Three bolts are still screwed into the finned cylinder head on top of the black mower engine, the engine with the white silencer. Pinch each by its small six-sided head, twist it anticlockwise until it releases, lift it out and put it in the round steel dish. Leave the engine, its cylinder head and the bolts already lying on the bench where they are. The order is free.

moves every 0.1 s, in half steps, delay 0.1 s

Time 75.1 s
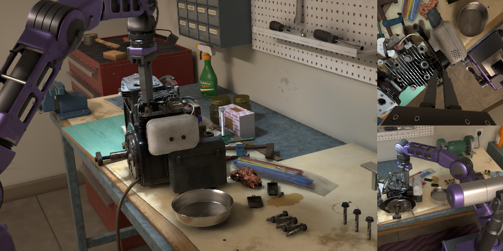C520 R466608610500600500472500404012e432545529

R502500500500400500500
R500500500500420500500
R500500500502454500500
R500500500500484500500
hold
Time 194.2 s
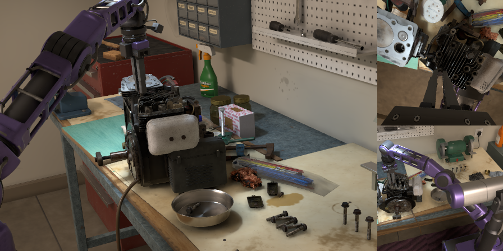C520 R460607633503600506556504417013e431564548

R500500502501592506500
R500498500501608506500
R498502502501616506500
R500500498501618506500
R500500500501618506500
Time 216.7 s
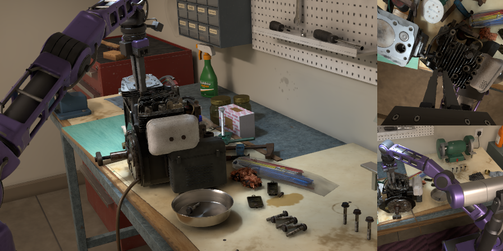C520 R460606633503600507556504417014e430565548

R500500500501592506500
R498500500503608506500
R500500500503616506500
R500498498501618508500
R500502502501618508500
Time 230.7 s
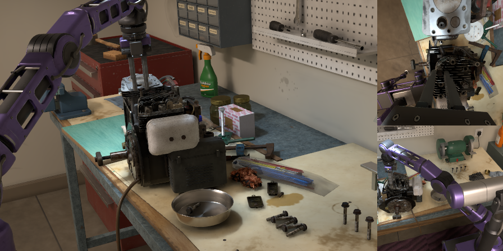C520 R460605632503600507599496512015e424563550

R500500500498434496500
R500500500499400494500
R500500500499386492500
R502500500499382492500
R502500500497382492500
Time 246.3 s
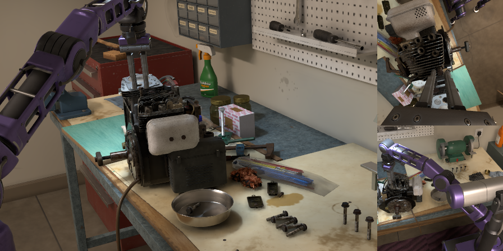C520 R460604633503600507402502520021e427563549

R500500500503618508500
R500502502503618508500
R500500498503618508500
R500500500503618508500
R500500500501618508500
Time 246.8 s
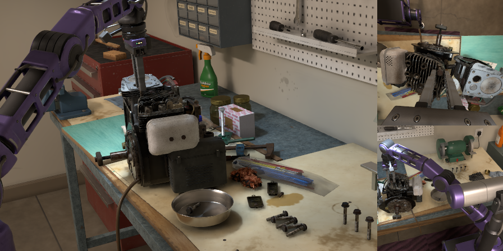C520 R460605632503600508474493596021e426562549

R500500500501618508500
R500500500503616508500
R500498500503618508500
R500500500503618508500
R500502502503612506500
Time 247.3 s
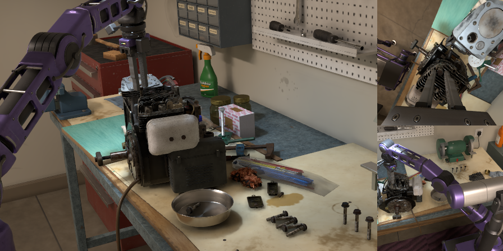C520 R460604632503600507574493567021e424563550

R500498500502582504500
R500500500502548504479
R500502500500522502500
hold
R500500500500500500500
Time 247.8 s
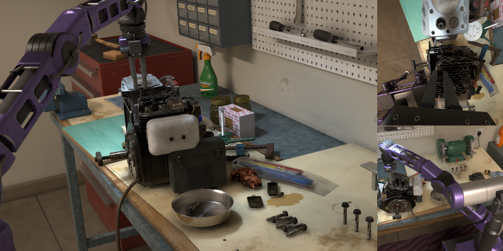C520 R460605633503600507600496509013e423563550

R500500500500496500500
R500500500500486500500
R500500500500468498500
R500500500499434494500
R500502500497402492500
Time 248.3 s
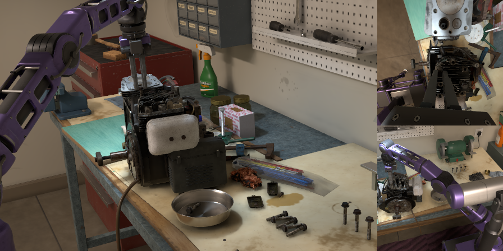C520 R460605633503600508598496520012e424562550

R502502500497386492500
R502502500497382492500
R502502500499382492500
R502502500499382492500
R502502500497382490500
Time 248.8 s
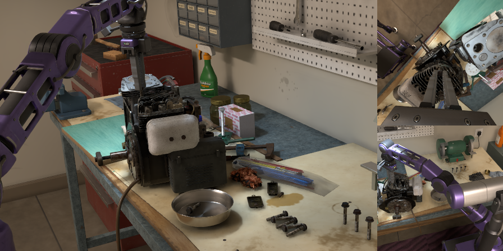C520 R460605632503600507534492594012e425563549

R502502500497384490500
R502502500497384492500
R502502500497382492500
R502502500499382492500
R502502502499382492500
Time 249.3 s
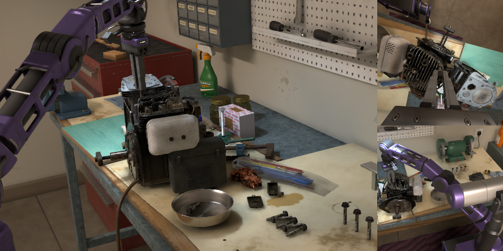C520 R460605632503600507432497573012e426563549

R502500502497382492500
R502500502497382490500
R502500502499382490500
R500500502499382490500
R500500502497382490500
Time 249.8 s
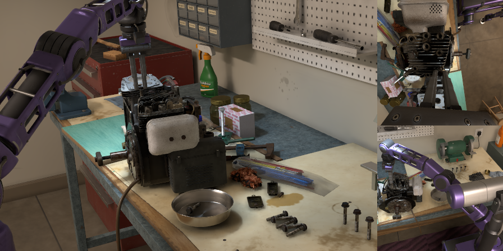C520 R460604632503600508404505473012e428563548

R500500502497382490500
R500500502499382492500
R500500502499382492500
R500498502499382492500
R500496500497386492500
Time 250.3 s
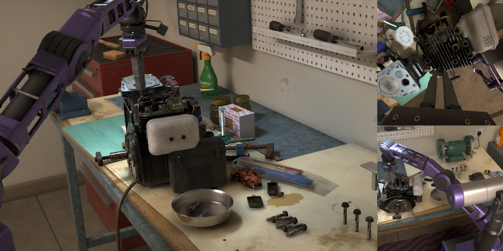C520 R460604632503600508480508402012e429563548

R502496500499400492500
R502496500499420494500
R502496500500454496500
R500500502500484500500
hold
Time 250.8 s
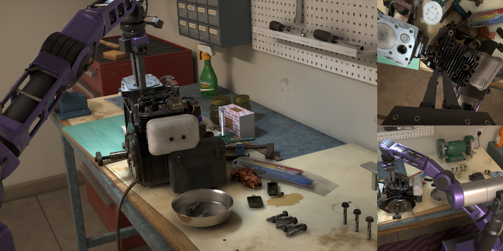C520 R460604633504600507557504418012e430564548

R498500500500500500500
R498500500
hold
R500500500
R500486500502506500500
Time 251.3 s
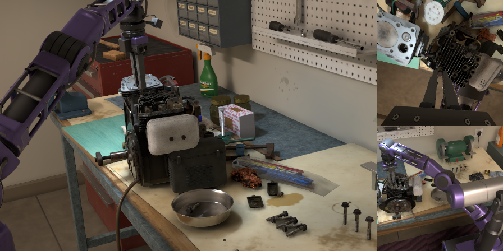C520 R460604633503600508558504419012e430564548

R500474500504512498500
R500472500506516499500e505480484
R500474500508520501500e508474479
R500474500512532503500e506468472
R500474500514544503500e503462466
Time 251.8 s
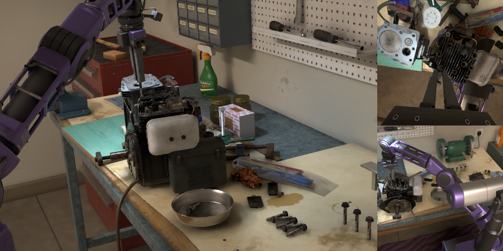C520 R460598632505599512548508413012e430560545

R500470500518554505500e501452460
R502468498520562506500
R505468490520566506500
R514474477519568508500
R530486450515562511500
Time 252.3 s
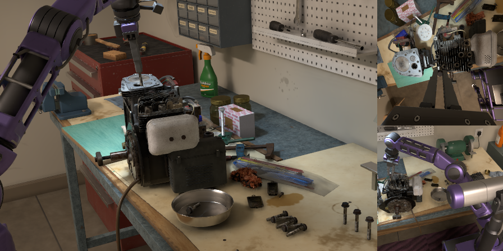C520 R460590632510597524499525403012e430547534

R545496421511556515500
R552502408509552515500
R554506408509550515500
R554508408509550515500
R554506408509550515500
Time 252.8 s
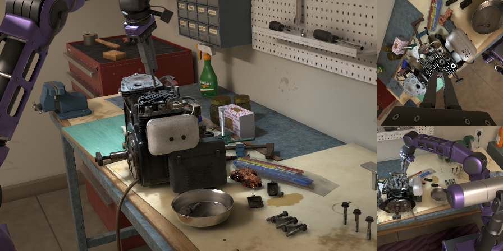C520 R472589612513595530447532421012e428533513

R552506408509550515500
R554508408509550515500
R554508408509550515500
R554506408507550515500
R554508408507552515500
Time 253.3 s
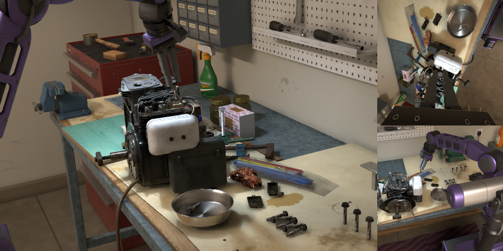C520 R486592587514593533414528458012e423525498

R552514410509554515500
R547528416511556517500
R542544425511556517500
R535562441511546511500
R526578454513534507500
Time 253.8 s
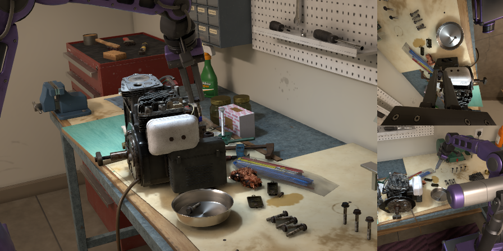C520 R500598564517593533401515508012e421523491

R516592471516526505500
R507600487516522503500
R500604496514520503500
R500604498514520503500
R500598498514518503500
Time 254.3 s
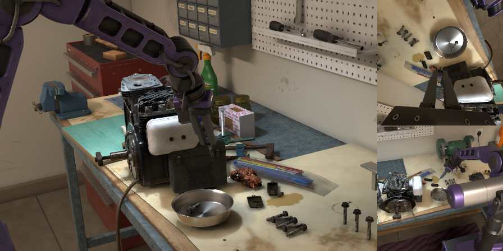C520 R503623557521589541406507534012e426525489

R498586498512516503500
R498562500508512503500
R500540500506508502500
R500518500
R500506500
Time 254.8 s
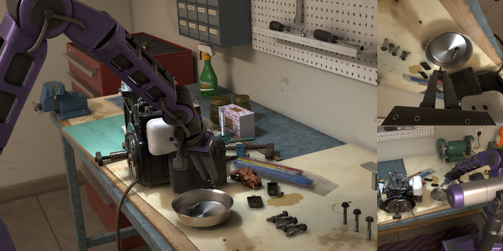C520 R504643557525585546412500547012e437530487

hold
hold
R500512500
R500528498
R498542496
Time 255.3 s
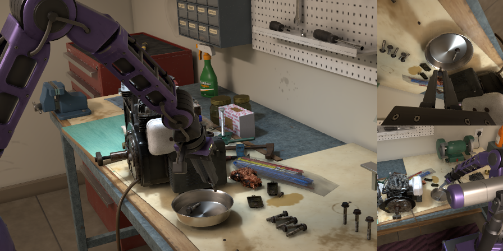C520 R504645557525585547412500547012e439531487

R499546494
R497538492502500498500
R495526490504500498500
R493518487504500498500
R493516487506500497500
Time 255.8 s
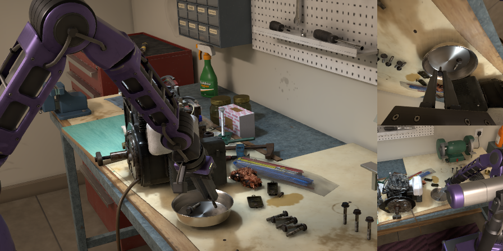C520 R503655555525584548412500547012e447536483

R493518485506500497500
R493520485506500497500
R495522490506502497500
R497522492506502499500
R499522494504500498500
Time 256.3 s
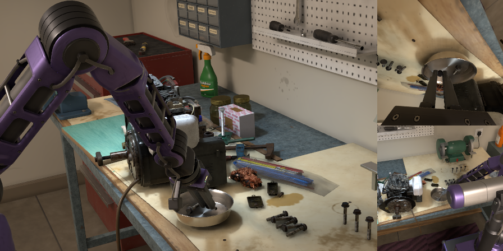C520 R501659552529580553412500547012e454542469

R498518496504500498500
R498512498
R498506500500500500500
hold
hold
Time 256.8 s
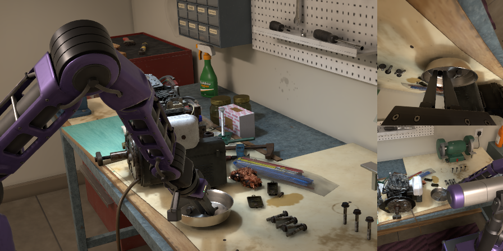C520 R501662551530577556412500547012e458547462

R500504500498500502510
R500502500498500502509
hold
R500500500
hold
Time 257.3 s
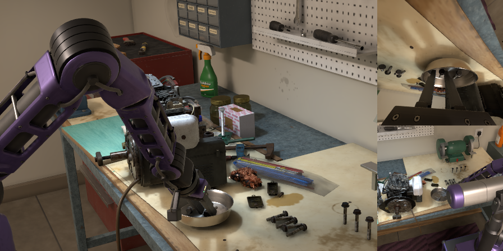C520 R501662551529578555412500547021e457547463

hold
hold
R498484498498498502500
R497466494494498503500
R493446489487500507500
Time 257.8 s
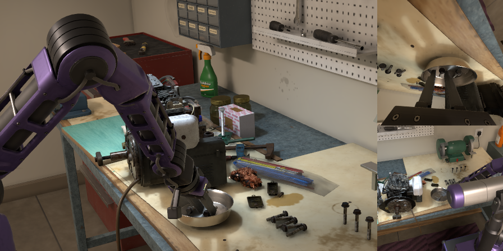C520 R500660550528579554412500547021e456545464

R493430487483504511500
R497412492487514515500
R498400496490528519500
R500394498492534521500
R500392500492536521500
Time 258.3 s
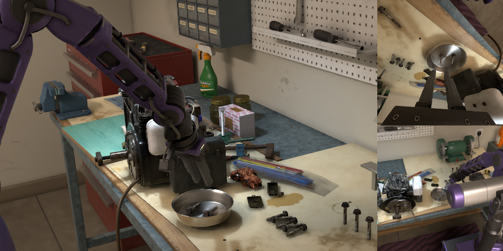C520 R499637548524587542419494559021e431526484

R502396498492536521500
R500398504492538523500
R497400516492540525500
R495406532494544526500
R487422557496548524500
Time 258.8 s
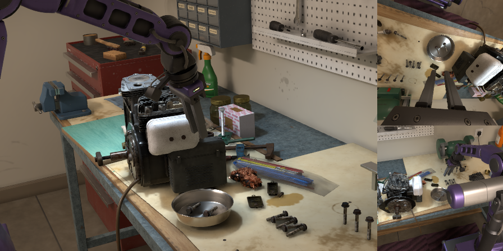C520 R499609550517594529447484583021e417522489

R481442579500550520500
R478464595503546514500
R476484600503542512500
R475496606503540510500
R475500606503540510500
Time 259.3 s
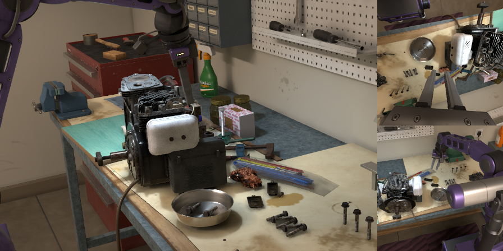C520 R493597573514596523489478597021e421524498

R475500604503540508500
R475502604503538508500
R475502604503538510500
R475502606503538510500
R475502606503538508500
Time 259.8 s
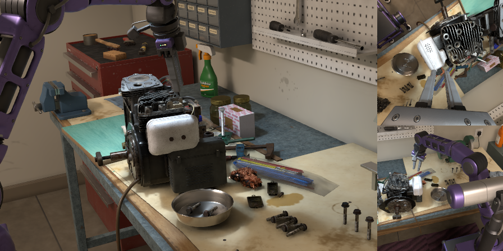C520 R487597602513597521526476594021e426533516

R476504600503538508500
R483510583501538508500
R489518563501538510500
R493522538497540512500
R499522518495542512500
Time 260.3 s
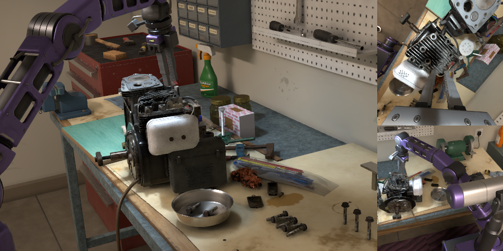C520 R481600624511598517559480578021e430550537

R499522510495534510500
R502516504495522508500
R502508500498512504500
hold
hold
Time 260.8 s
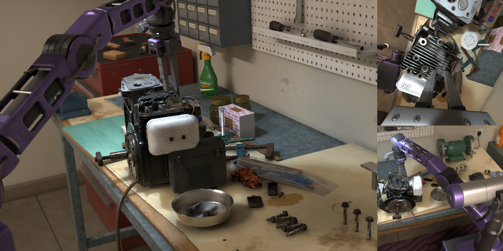C520 R481604626507599512577487563021e433563546

hold
hold
hold
R500508502498498502494
R498514502498496502500
R500518504
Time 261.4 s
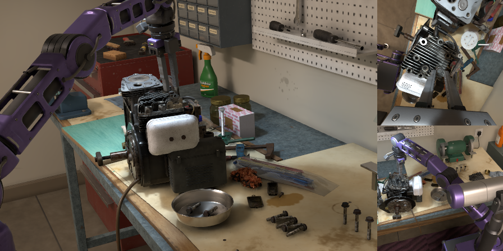C520 R481604626507599511576487563017e433564546

R498512500
R500514500
R500510500
R500508500
hold
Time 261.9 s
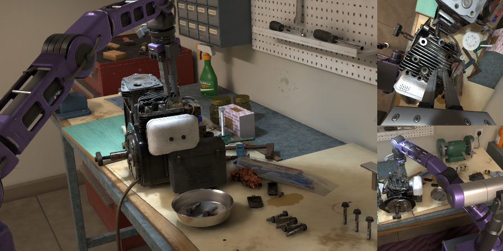C520 R481607626507599511576488564015e433563546

hold
R500504502
R500500502498500500485
R498498502
hold
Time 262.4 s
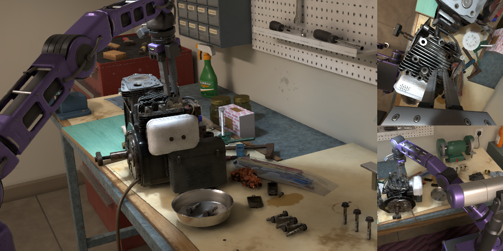C520 R481607626507599511576488564013e433564546

hold
R500500502500498500500
R500500502500488500500
R500500502500470498500
R500500502499438494500
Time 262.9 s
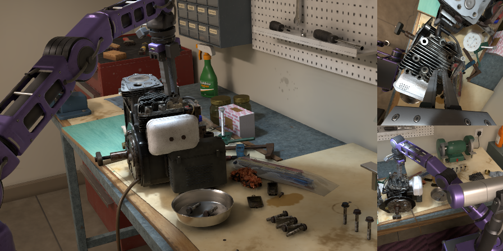C520 R481607626506599510571488569012e433565546

R500500502495408490500
R500502502495392488500
R500502502495390488500
R498502500495390490500
R498502500493390489500
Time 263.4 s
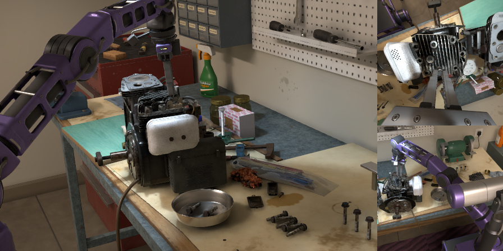C520 R481607626507599511491490599012e434564545

R498502500493390489500
R500502500493390489500
R500502500493390489500
R500502500493390489500
R500502500495390488500
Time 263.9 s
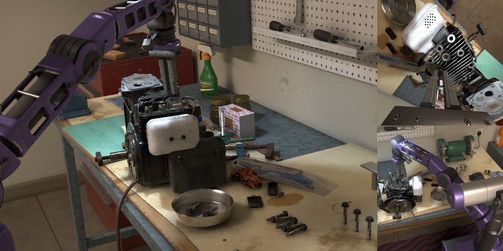C520 R481607626506599511410501544012e435565545

R500502498495390488500
R500502498493388487500
R500502498493390487500
R500500500493390487500
R502500500493390487500
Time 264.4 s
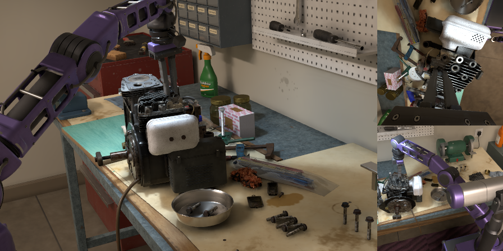C520 R481607626506599511417511446012e437564544

R502500500493390487500
R502500500495390488500
R502500500495390488500
R502500500495392488500
R502498500497406490500
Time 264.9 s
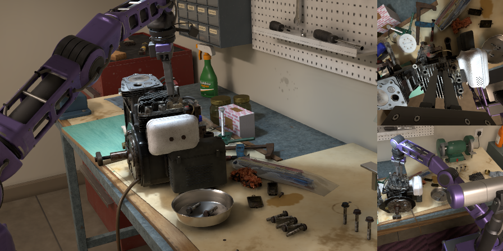C520 R481607626506599510505510401012e438566544

R502498500497426492500
R502498500498456496500
R502498500500484498500
hold
hold
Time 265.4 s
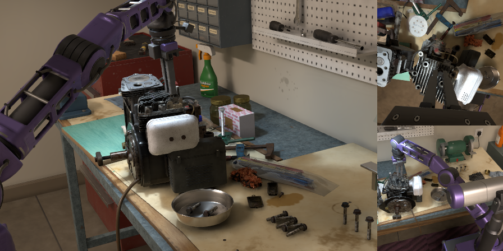C520 R481607626506599510549506413012e438565544

R502498500502532502510
R502498500505566506509
R500500502507594509500
R500500500507610511500
R498500502507616513500
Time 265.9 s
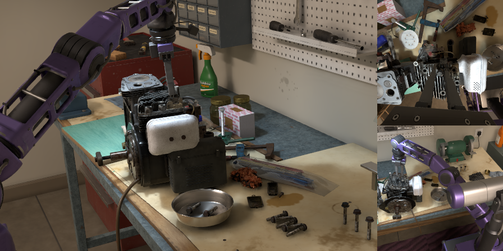C520 R481607626507599511498511401021e438564543

R498500500507616513500
R498500500507616513500
R500500500507616513500
R500500500505618512500
R500500500505618512500
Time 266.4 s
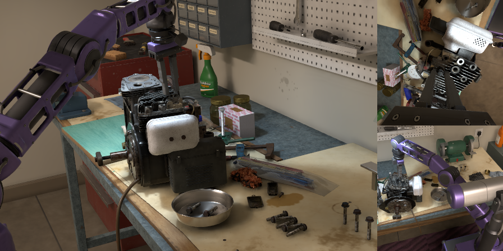C520 R481607626507599511411511457021e436563543

R500500500507618513500
R500500498507616513500
R500502500507616513500
R500500502507618513500
R500500500507618513500
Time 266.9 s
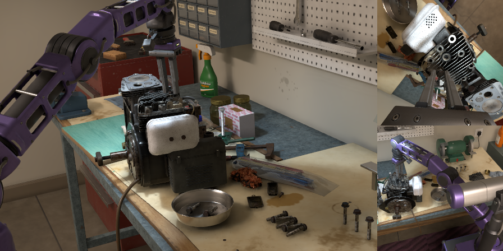C520 R481607626507599511420499560021e435563545

R500500500507616513500
R500500500507616513500
R500500500507618513500
R500500500507618513500
R500500500507618513500
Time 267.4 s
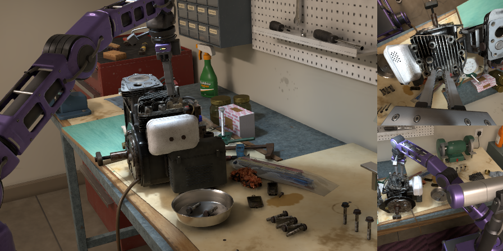C520 R481607626507599511517488598021e433563546

R500500500507616513500
R500500500507616513500
R500500502507618513500
R500500502507612511500
R500500500503582508500
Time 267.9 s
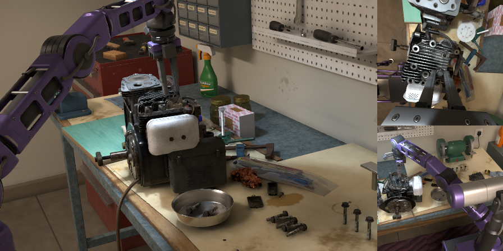C520 R481607626506599511595490529021e432563546

R500500498502546504479
R500502500500508500500
R498500500500476498500
R500500500497434494500
R500502500493400489500
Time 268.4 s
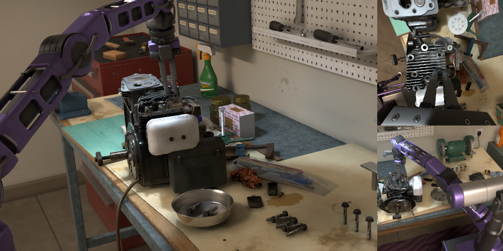C520 R481607626507599511599492514012e431563547

R500502500493386487500
R500502500493384487500
R500502500493382487500
R500502500493382487500
R500502500493384487500
